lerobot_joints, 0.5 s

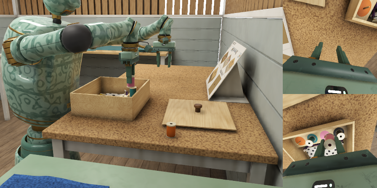R joints 117 23 -90 101 139 -114 115, 494 -65 949, 1 -1 -100, 1 -100 1, 31. L joints 106 41 -74 86 140 -135 6, 582 249 961, 0 0 -100, -100 0 0, 46. Torso joints 201. Base. Camera 798 -1072 1202, -24 93 -29, 97 25 0
{"right_j1.pos": 116.6, "right_j2.pos": 23.2, "right_j3.pos": -89.8, "right_j4.pos": 100.9, "right_j5.pos": 138.5, "right_j6.pos": -114.1, "right_j7.pos": 115.3, "right_grip.pos": 28, "left_j1.pos": 105.6, "left_j2.pos": 40.9, "left_j3.pos": -74.1, "left_j4.pos": 86.2, "left_j5.pos": 139.9, "left_j6.pos": -135.4, "left_j7.pos": 6.0, "left_grip.pos": 41, "t1.pos": 201.0, "forward.pos": 0.0, "left.pos": 0.0, "turn_left.pos": 0.0}

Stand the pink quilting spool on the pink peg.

{"right_j1.pos": 114.0, "right_j2.pos": 19.7, "right_j3.pos": -91.4, "right_j4.pos": 103.8, "right_j5.pos": 133.6, "right_j6.pos": -109.6, "right_j7.pos": 118.9, "right_grip.pos": 25, "left_j1.pos": 105.6, "left_j2.pos": 40.9, "left_j3.pos": -74.1, "left_j4.pos": 86.3, "left_j5.pos": 139.9, "left_j6.pos": -135.4, "left_j7.pos": 6.0, "left_grip.pos": 41, "t1.pos": 201.0, "forward.pos": 0.2, "left.pos": 0.0, "turn_left.pos": 0.0}
